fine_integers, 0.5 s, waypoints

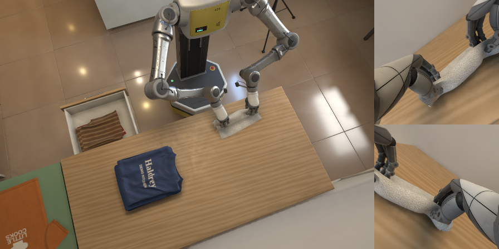R 610 -55 852, 15 9 -98, 98 9 15, 14, tips 16 36 133, 24 65 135, 6 67 135, -11 65 131. L 592 115 850, 15 -9 -99, -98 9 -15, 14, tips 16 -35 134, 25 -64 135, 6 -66 135, -12 -64 131. Base. Camera 1081 -469 2459, -31 11 -94, 33 94 0
60957,-5517,85153,20692,22892,2597,1376,1624,3609,13334,2443,6546,13489,644,6663,13452,-1131,6544,13149,59250,11480,84968,-20721,22821,-2540,1357,1599,-3481,13378,2528,-6357,13468,623,-6557,13479,-1184,-6406,13119,0,0,0

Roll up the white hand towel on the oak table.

60071,-5578,85818,22311,24312,-362,0,1822,5497,12694,2346,5498,13173,629,6075,13244,-1132,6212,13150,58892,11517,85611,-22306,24291,454,19,1808,-5521,12654,2350,-5412,13123,638,-5930,13273,-1167,-6167,13028,7,-11,1
